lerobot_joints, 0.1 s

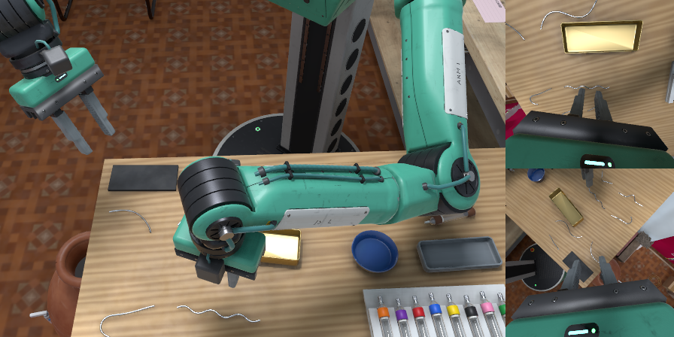R joints 94 22 -89 84 -73 71 -32, 642 25 1063, -2 43 -90, 100 4 0, 36. L joints 57 34 -41 87 59 -114 53, 659 290 960, -1 0 -100, -33 94 1, 20. Torso joints 642. Camera 852 488 1592, -47 -36 -80, -62 79 1
{"right_j1.pos": 94.5, "right_j2.pos": 22.0, "right_j3.pos": -88.9, "right_j4.pos": 83.6, "right_j5.pos": -73.0, "right_j6.pos": 71.1, "right_j7.pos": -32.3, "right_grip.pos": 33, "left_j1.pos": 56.9, "left_j2.pos": 34.3, "left_j3.pos": -40.9, "left_j4.pos": 86.9, "left_j5.pos": 58.5, "left_j6.pos": -114.2, "left_j7.pos": 53.1, "left_grip.pos": 18, "t1.pos": 642.2}

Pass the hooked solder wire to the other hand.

{"right_j1.pos": 94.8, "right_j2.pos": 23.0, "right_j3.pos": -90.6, "right_j4.pos": 86.4, "right_j5.pos": -75.3, "right_j6.pos": 65.0, "right_j7.pos": -23.0, "right_grip.pos": 33, "left_j1.pos": 63.4, "left_j2.pos": 29.8, "left_j3.pos": -48.5, "left_j4.pos": 77.5, "left_j5.pos": 59.4, "left_j6.pos": -109.5, "left_j7.pos": 56.1, "left_grip.pos": 18, "t1.pos": 641.1}
